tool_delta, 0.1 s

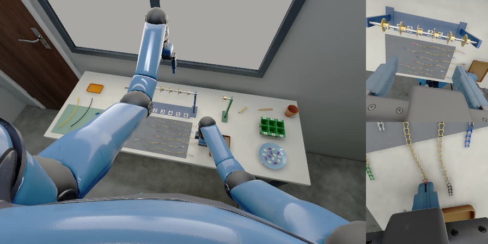R 110 916 382, 0 100 0, 20 0 98, 1. L -92 575 615, 0 100 0, 98 0 -18, 94. Camera 928, 0 87 50, 100 0 0

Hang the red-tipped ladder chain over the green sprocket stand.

R499501503500500500499 L501500501
